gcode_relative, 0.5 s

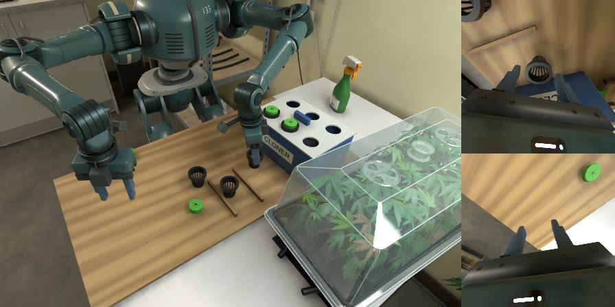R 520 -396 164, 0 0 -100, 49 87 0, 52. L 490 16 72, 6 15 -99, -88 48 2, 69. Base. Camera 1003 -400 681, -61 39 -68, 53 85 1

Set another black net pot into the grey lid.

T2 G91 G1 X-0.1 Y0.3 Z-2.8 A-0.5 B-0.1 C0.0 S51.0
